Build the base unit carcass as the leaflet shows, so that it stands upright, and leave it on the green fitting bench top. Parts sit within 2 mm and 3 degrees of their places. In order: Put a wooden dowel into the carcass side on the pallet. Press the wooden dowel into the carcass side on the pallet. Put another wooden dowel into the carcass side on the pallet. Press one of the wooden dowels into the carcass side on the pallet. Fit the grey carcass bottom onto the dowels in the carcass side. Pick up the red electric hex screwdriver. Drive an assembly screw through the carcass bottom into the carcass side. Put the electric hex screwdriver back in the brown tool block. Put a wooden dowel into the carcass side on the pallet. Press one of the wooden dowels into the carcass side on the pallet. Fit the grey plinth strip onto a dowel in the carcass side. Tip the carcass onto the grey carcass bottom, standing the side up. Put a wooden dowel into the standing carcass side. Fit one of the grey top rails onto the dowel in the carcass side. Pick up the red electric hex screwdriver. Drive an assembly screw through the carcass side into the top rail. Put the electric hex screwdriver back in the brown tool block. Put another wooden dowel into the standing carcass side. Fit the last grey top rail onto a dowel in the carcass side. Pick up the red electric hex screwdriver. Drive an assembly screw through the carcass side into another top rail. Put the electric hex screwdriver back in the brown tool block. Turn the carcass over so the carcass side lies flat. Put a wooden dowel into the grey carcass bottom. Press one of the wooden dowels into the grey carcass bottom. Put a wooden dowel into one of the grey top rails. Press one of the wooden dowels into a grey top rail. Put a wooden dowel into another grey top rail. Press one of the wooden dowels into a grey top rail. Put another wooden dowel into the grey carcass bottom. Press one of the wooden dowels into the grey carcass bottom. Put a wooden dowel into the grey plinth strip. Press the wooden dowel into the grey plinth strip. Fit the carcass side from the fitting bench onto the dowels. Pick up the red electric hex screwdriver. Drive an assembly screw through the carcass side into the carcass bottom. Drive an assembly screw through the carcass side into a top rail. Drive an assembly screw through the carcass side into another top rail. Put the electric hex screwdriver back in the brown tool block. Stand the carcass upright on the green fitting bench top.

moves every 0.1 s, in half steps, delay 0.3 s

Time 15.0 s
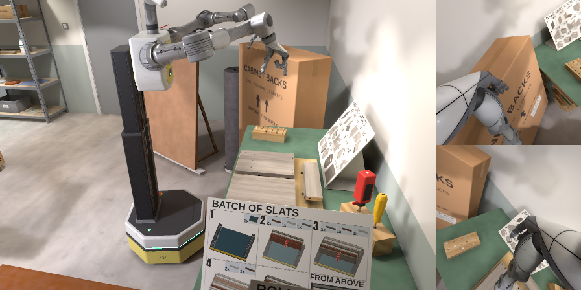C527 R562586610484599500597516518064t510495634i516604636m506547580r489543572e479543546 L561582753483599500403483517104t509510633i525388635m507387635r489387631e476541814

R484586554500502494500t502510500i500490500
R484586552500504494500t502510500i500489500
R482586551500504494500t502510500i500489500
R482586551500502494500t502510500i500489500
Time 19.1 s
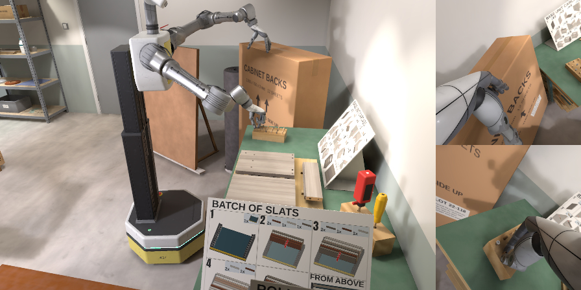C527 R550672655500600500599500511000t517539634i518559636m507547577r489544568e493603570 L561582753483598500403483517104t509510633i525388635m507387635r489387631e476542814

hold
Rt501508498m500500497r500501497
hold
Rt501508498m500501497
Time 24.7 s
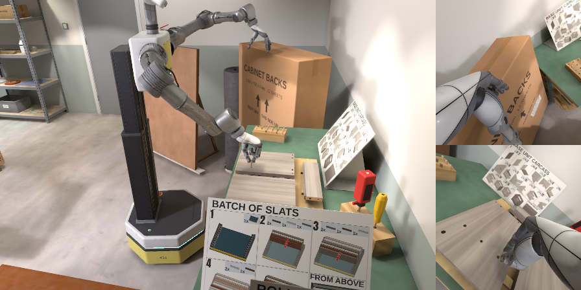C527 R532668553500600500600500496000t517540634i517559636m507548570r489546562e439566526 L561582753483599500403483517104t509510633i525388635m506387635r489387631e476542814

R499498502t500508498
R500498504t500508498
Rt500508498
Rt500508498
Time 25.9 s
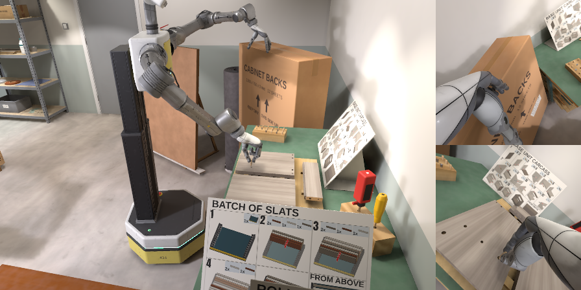C527 R532668553500600500600500496000t517539634i518558636m507548570r489546562e440567526 L561582753483599500403483517104t509510633i525388635m506387635r489387631e476542814

R497502501t500508497
R497502501t500508498
R497502501t500508498
R499502502t500508498
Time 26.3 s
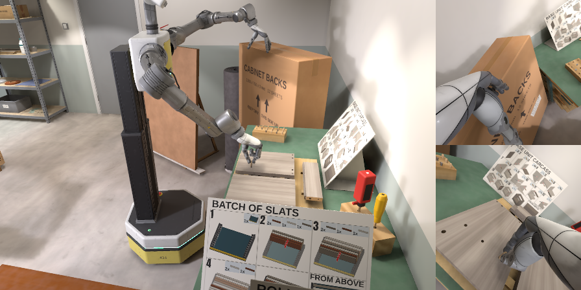C527 R532670553500600500600500496000t517539634i518558636m507548570r489546562e440568526 L561582753483599500403483517104t509510633i525388635m507387635r489387631e476542814

R499502502t500508497
R497502501t500508497
Rt500508497
Rt500508498
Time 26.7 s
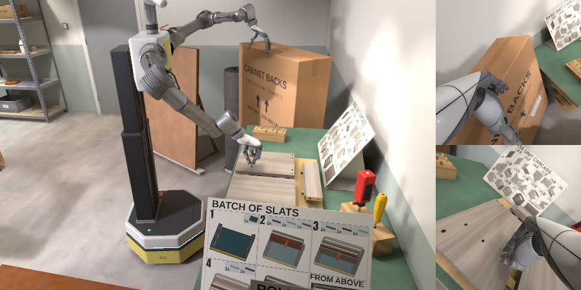C527 R532670553500600500600500496000t517539634i518558636m507548570r489546562e440568526 L561582753483599500403483517104t509510633i525388635m507387635r489387631e476542814

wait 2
R497498501
R497494501
R497490501
R497490501
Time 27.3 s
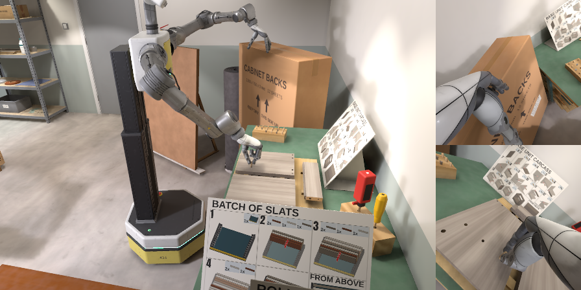C527 R532670553500600500600500496000t517539634i518558636m507548570r489546562e440568526 L561582753483599500403483517104t509510633i525388635m507387635r489387631e476542814

R497492501
hold
hold
hold
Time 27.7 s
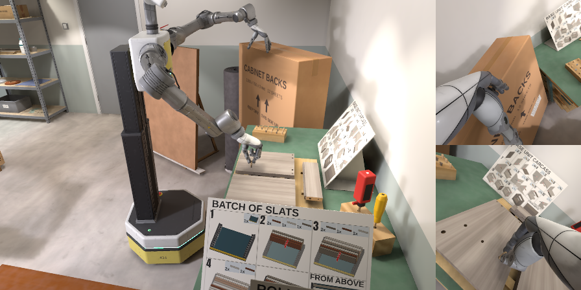C527 R532669553500600500600500496000t517539634i518558636m507548570r489546562e440567526 L561582753483598500403483517104t509510633i525388635m507387635r489387631e476542814

R500500500
hold
R498500499
R498500499
R497502501
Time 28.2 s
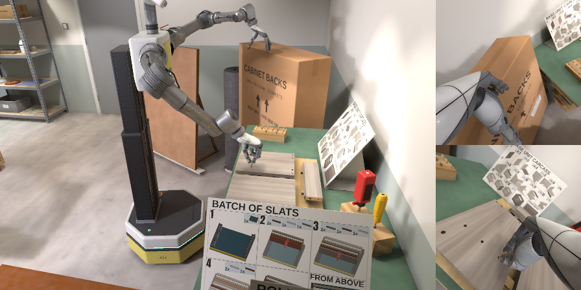C527 R532669553500600500600500496000t517539634i518558636m507548570r489546562e440567526 L561582753483599500403483517104t509510633i525388635m507387635r489387631e476542814

hold
R497502501
R499502502
R499502502
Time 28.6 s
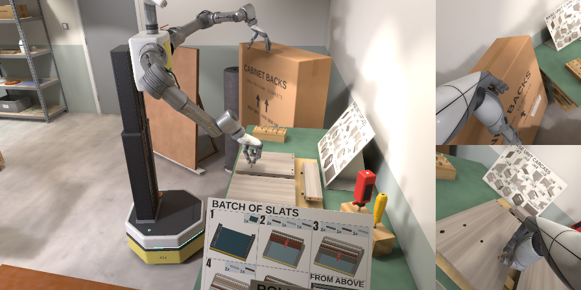C527 R532670553500600500600500496000t517539634i518558636m507548570r489546562e440568526 L561582753483599500403483517104t509510633i525388635m507387635r489387631e476542814

R497502501
R496502500
hold
R497500501
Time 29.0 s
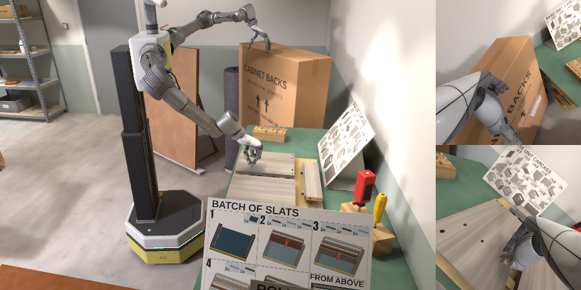C527 R533671553500600500600500496000t517539634i518558636m507548570r489546562e441569526 L561582753483599500403483517104t509510633i525388635m507387635r489387631e476542814

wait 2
R497496501
R497492501
R497490501
R497488501
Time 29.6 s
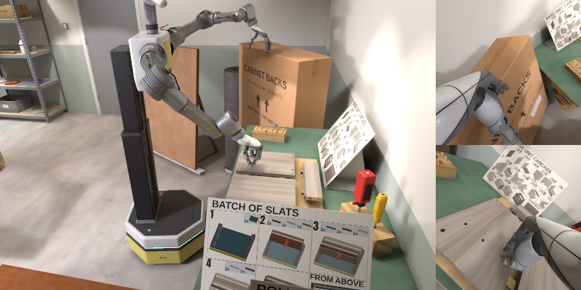C527 R532671553500600500600500496000t517539634i518558636m507548570r489546562e440569526 L561582753483599500403483517104t509510633i525388635m506387635r489387631e476542814

hold
R499496502
hold
hold
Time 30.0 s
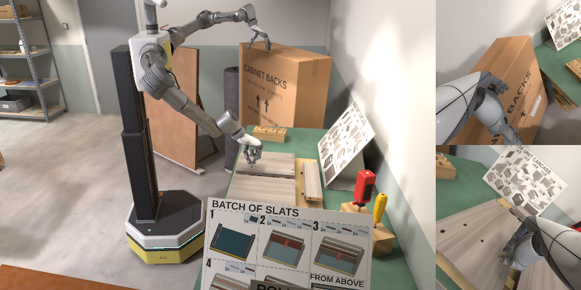C527 R532669553500600500600500496000t517539634i518558636m507548570r489546562e440568526 L561582753483599500403483517104t509510633i525388635m507387635r489387631e476542814

hold
R500500500
hold
R497502501
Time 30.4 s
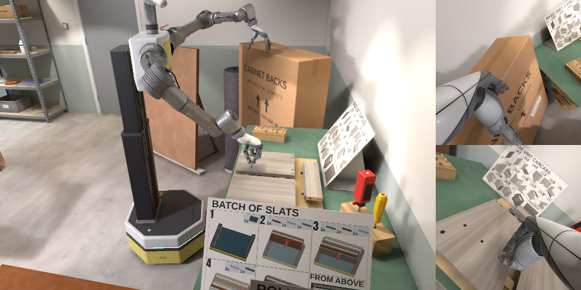C527 R533669553500600500600500496000t517539634i518558636m507548570r489546562e440568526 L561582753483598500403483517104t509510633i525388635m507387635r489387631e476542814

R497502501t502509498i500493498
R497502501
R497502501
R497502501
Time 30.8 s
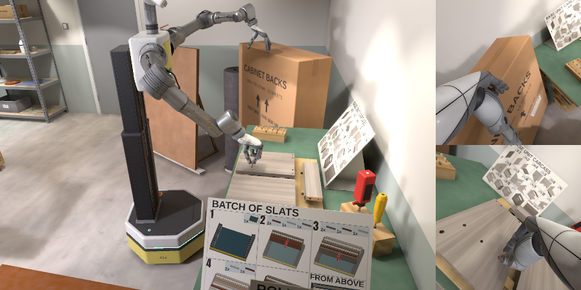C527 R533670553500600500600500496000t517539634i518558636m507548570r489546562e441568526 L561582753483599500403483517104t509510633i525388635m507387635r489387631e476542814

R497502501
R497502501t502507498
Rt502505498i501494498m500499501r500500501
R498504499t502505498m500499502r500500502
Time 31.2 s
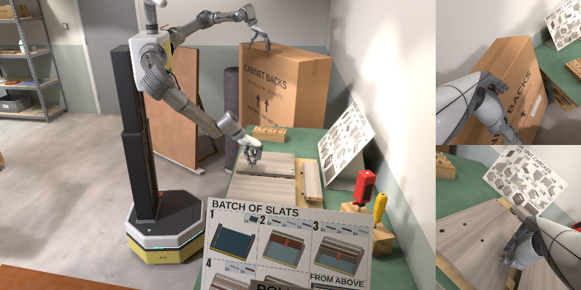C527 R533671553500600500600500496000t517540635i517559636m507548570r489546562e441569526 L561582753483599500403483517104t509510633i525388635m507387635r489387631e476542814

Rt502506498i501493498
Rt502508498
R497500501i501492498r500500499
Ri501492497m500501499
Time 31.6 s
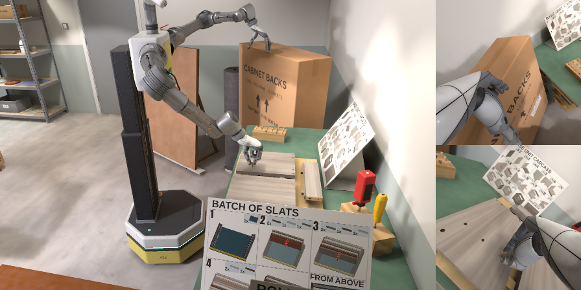C527 R533671552500600500600500496000t517539634i517558636m507547571r489545563e441569526 L561582753483599500403483517104t509510633i525388635m507387635r489387631e476542814

R497500501
R497496501r500500499
R497492501m500500499
R497490501t502507498i501493498
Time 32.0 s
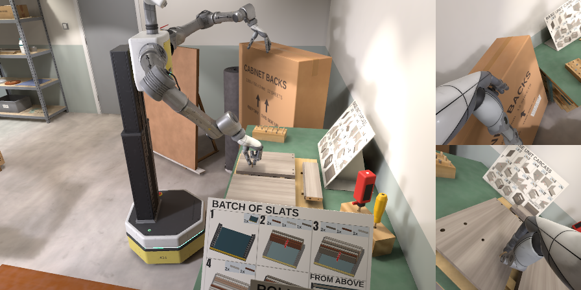C527 R533671553500600500600500496000t517539634i517558636m507548571r489545563e441569526 L561582753483599500403483517104t509510633i525388635m507387635r489387631e476542814

R497488501i501494498m500499500r500500501
R497488501i501493498
Ri501494498m500500501
Rt501503499i500497499m500500502
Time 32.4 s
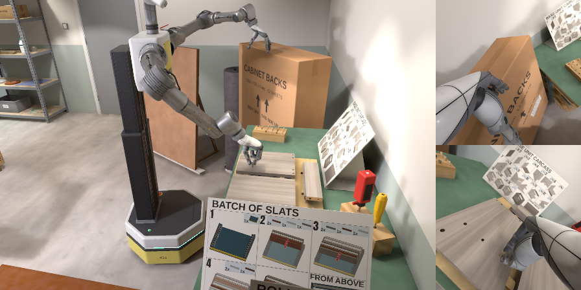C527 R533671552500600500600500496000t517539634i517559636m507548570r489545562e440568526 L561582753483598500403483517104t509510633i525388635m507387635r489387631e476542814

R499500504i500498499r500499501
hold
Ri500499500
Rt500501500i500501500m500500499r500501499
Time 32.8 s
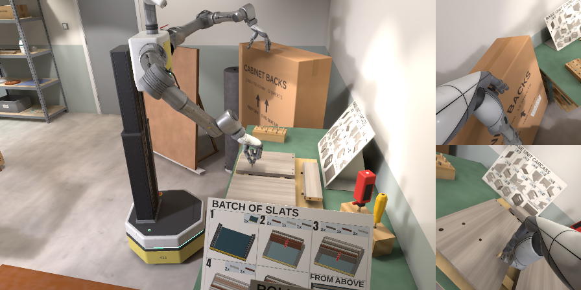C527 R533669552500600500600500496000t517543633i518555635m507548572r489545563e440568526 L561582753483599500403483517104t509510633i525388635m507387635r489387631e476542814

Rt500499500
Ri500501500
Rt500499500i500501500
Rt500499500i500502500
Rt499494500i499507500m500500501r500500501
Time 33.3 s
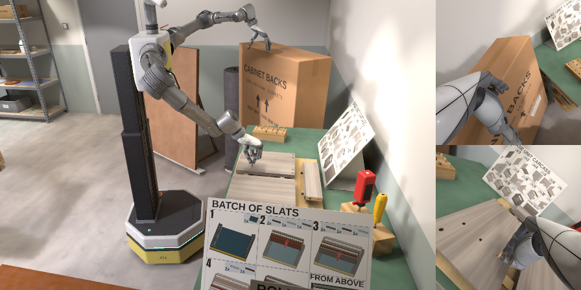C527 R533670552500600500600500496000t517542633i518556635m507548571r489546563e440568526 L561582753483599500403483517104t509510633i525388635m507387635r489387631e476542814

Rt498491500i498511500m500499503r500499504
Ri499508500m500499506r500499505
Rt499497501m500500506r500499505
R497494501m500500505r500499504
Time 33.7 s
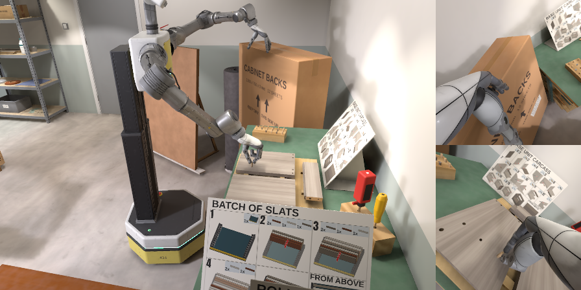C527 R533670553500600500600500496002t516536633i517562635m507547573r489545564e440568526 L561582753483599500403483517104t509510633i525388635m507387635r489387631e476542814

R497486501t500502501r500499503
R497480501t500502500m500500502
R497474501
R488482504
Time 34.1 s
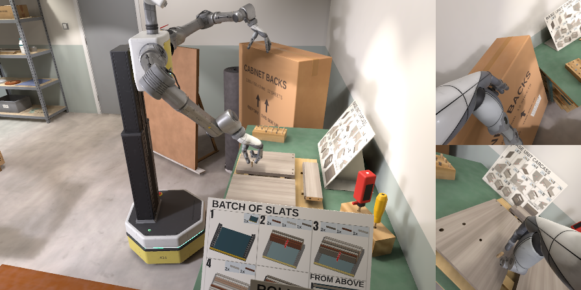C527 R533668553500600500600500496007t516533635i517566635m507547579r489544570e440567526 L561582753483599500403483517104t509510633i525388635m506387635r489387631e476542814

R472498506
R472506506
R484508502
R496508500
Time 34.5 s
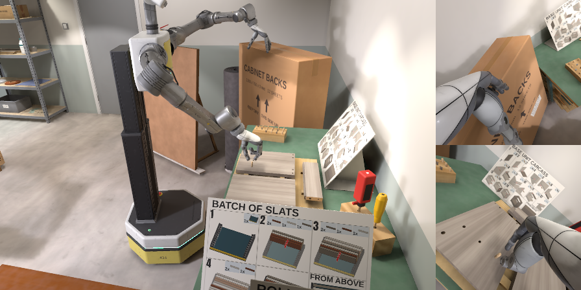C527 R530666553500600500600500496006t516535634i517566635m507547580r489544571e438564525 L561582753483598500403483517104t509510633i525388635m506387635r489387631e476542814

R499510502
R497514501
R497520503e512512502
R495526502i500500501e514518503
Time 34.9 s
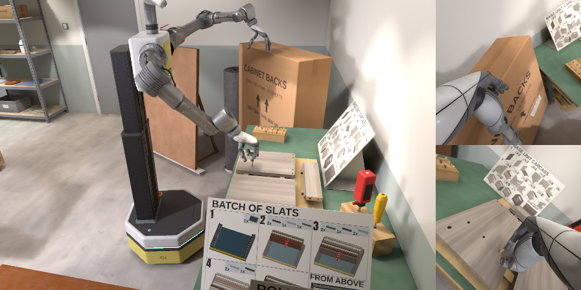C527 R529668553500600500600500496006t516535634i517567635m507547580r489544571e437566525 L561582753483599500403483517104t509510633i525388635m507387635r489387631e476542814

R495530502i500500501e506528502
R495528502e504524501
Re504512501
R497498501
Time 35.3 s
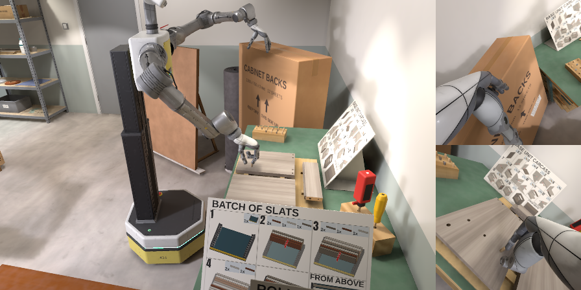C527 R528673553500600500600500496007t516535634i517568636m507547580r489544571e438569525 L561582753483599500403483517104t509510633i525388635m507387635r489387631e476541814

Ri500499500
hold
hold
R497494501i500499499
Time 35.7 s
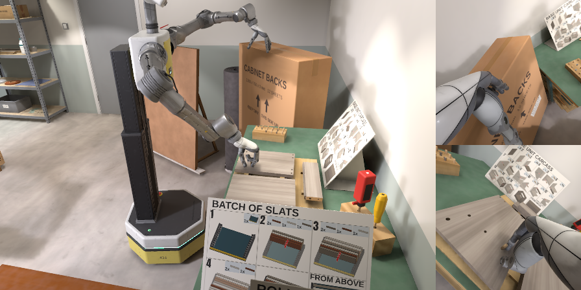C527 R528674553500600500600500496006t516535634i517567636m507547580r489544571e438570525 L561582753483598500403483517104t509510633i525388635m507387635r489387631e476541814

R497474501
R497452501
R497448501
R497458503
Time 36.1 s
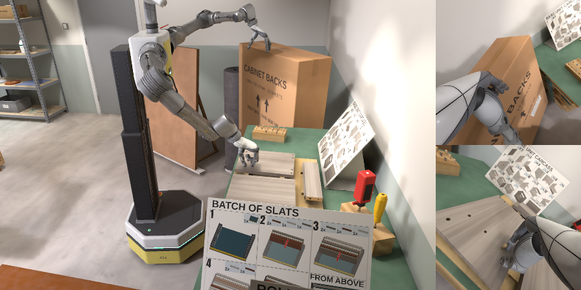C527 R528672553500600500600500496006t516535634i517566635m507547580r489544571e438569525 L561582753483598500403483517104t509510633i525388635m507387635r489387631e476541814

R499476504
hold
hold
hold
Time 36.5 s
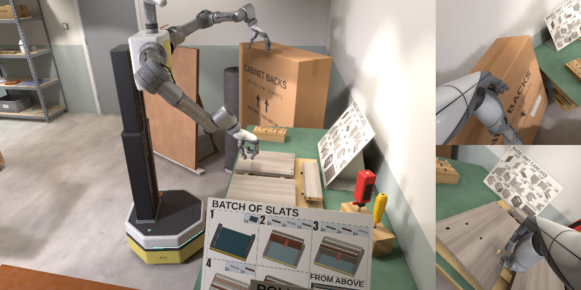C527 R528663553500600500600500496005t516535634i517566635m507547580r489544571e437562525 L561582753483599500403483517104t509510633i525388635m507387635r489387631e476541814

R496508509
R495516518
R497516514
R498510506
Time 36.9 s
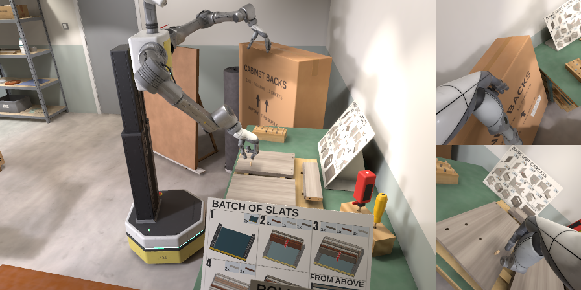C527 R528664554500600500600500496005t516535634i517566635m507547580r489544571e437563525 L561582753483598500403483517104t509510633i525388635m507387635r489387631e476541814

R497508501
R497510501
R497516501
R497520501
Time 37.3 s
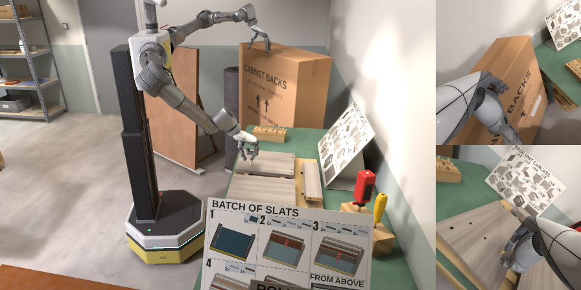C527 R528668556500600500600500496005t516535634i517566635m507547580r489544571e438566525 L561582753483599500403483517104t509510633i525388635m507387635r489387631e476541814

R496524500i500502501
R495532502
R495530502i499504502
Ri499506502
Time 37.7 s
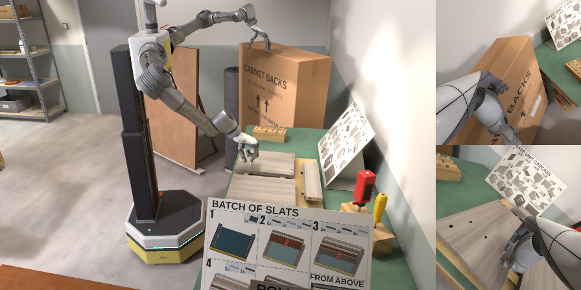C527 R529670556501600500600499496005t516535634i517564634m507547580r489544571e438569525 L560582753483599500403483517104t509510633i525388635m507387635r489387631e476541814

hold
Ri499508503
Ri498509503
Ri498510504
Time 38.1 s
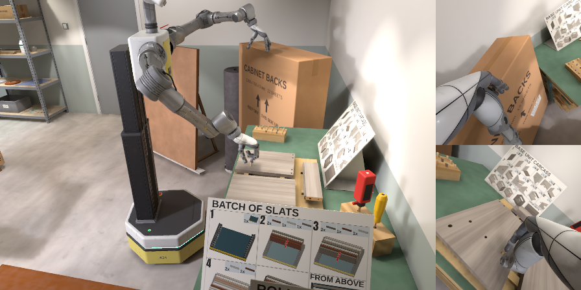C527 R529670556502600499600498496003t516535634i517562634m507547580r489544571e438570525 L560582753483599500403483517104t509510633i525388635m507387635r489387631e476541814

R491522501i498512504
R491500501
R493476506i498513503
R507462531i499510501
R515460561500498500500i500498499
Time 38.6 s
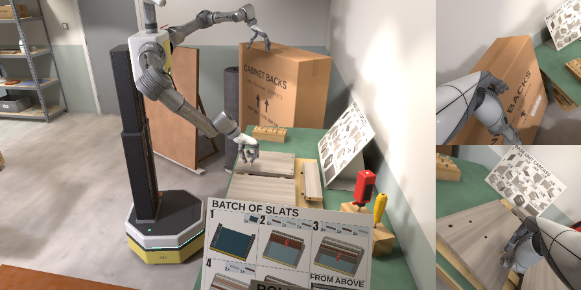C527 R528670556501600500600499496005t516535634i517566636m507547580r489544571e438569525 L561582753483599500403483517104t509510633i525388635m507387635r489387631e476541814

R521472583500496500500i501494498e541510510
R524486597500496500500i501493498e556528515
R529492603500496500500e565540521
R530496600499496502500
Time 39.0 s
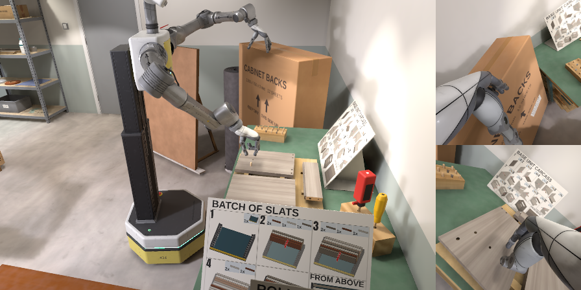C527 R532663567500600500600500497008t516535634i516571637m507547580r489544571e442567526 L561582753483599500403483517104t509510633i525388635m507387635r489387631e476541814

R530494600500496500500
R527494601500496500500
R527494601500496500500
R527494601500496500500e576538547
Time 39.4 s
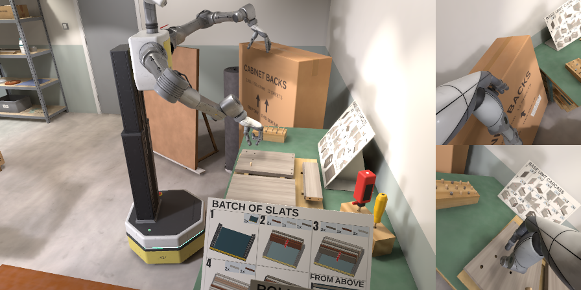C527 R539662589500600500600500500006t516535634i517567635m507547580r489544571e455576531 L561582753483598500403483517104t509510633i525388635m507387635r489387631e476541814

R529494601498496499500e574534548
R530494600500496500500e573538556
R530494600501494498500e569534559
R528494599e569528565
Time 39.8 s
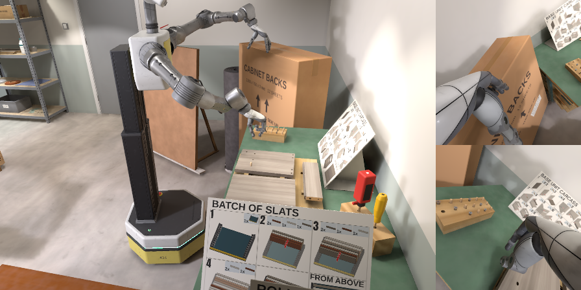C527 R545661612500600500600500503006t516535634i517567635m507547580r489544571e471584540 L561582753483599500403483517104t509510633i525388635m507387635r489387631e476541814

R527494601500496500500
R527494601500496500500
R528494599501496498500
R528496594501496498500e556516577
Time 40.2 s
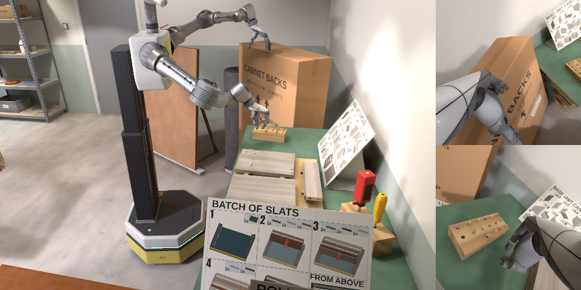C527 R552660634500600500600500507006t516535634i517567635m507547580r489544571e486591554 L561582753483599500403483517104t509510633i525388635m507387635r489387631e476541814

R523508580500496500500
R517518562
R509526533501498498500
R500530511
